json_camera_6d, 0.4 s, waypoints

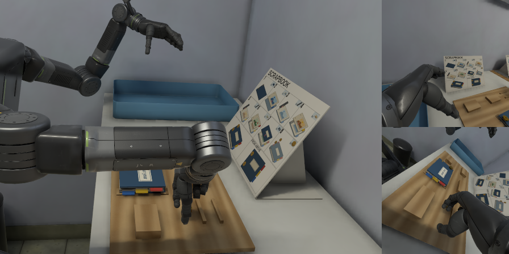R -17 176 815, -8 93 36, -16 -37 91, 42, tips 15 18 124, 24 75 125, 6 75 125, -10 40 66, -22 39 59. L -94 -278 1339, 26 88 -39, -97 24 -10, 96, tips 15 12 123, 21 -106 124, 4 -106 125, -13 -107 122, -28 -104 102. Base. Camera 521, 10 -93 -36
{"right": {"position": [-0.017, 0.176, 0.815], "rotation": [-0.984, -0.021, -0.177, -0.156, -0.374, 0.914], "gripper": 0.042, "thumb": [0.015, 0.018, 0.124], "index": [0.024, 0.075, 0.125], "middle": [0.006, 0.075, 0.125], "ring": [-0.010, 0.040, 0.066], "little": [-0.022, 0.039, 0.059]}, "left": {"position": [-0.094, -0.278, 1.339], "rotation": [-0.003, -0.403, -0.915, -0.965, 0.240, -0.103], "gripper": 0.096, "thumb": [0.015, 0.012, 0.123], "index": [0.021, -0.106, 0.124], "middle": [0.004, -0.106, 0.125], "ring": [-0.013, -0.107, 0.122], "little": [-0.028, -0.104, 0.102]}, "base": [0.000, 0.000, 0.000]}

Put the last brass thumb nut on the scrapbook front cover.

{"right": {"position": [-0.009, 0.151, 0.881], "rotation": [-0.982, -0.019, -0.187, -0.166, -0.373, 0.913], "gripper": 0.041, "thumb": [0.015, 0.018, 0.124], "index": [0.024, 0.075, 0.125], "middle": [0.006, 0.076, 0.126], "ring": [-0.010, 0.041, 0.065], "little": [-0.021, 0.039, 0.060]}, "left": {"position": [-0.094, -0.279, 1.340], "rotation": [-0.003, -0.405, -0.914, -0.965, 0.241, -0.103], "gripper": 0.096, "thumb": [0.015, 0.012, 0.123], "index": [0.021, -0.106, 0.124], "middle": [0.004, -0.106, 0.125], "ring": [-0.013, -0.107, 0.122], "little": [-0.028, -0.104, 0.102]}, "base": [0.000, 0.000, 0.000]}
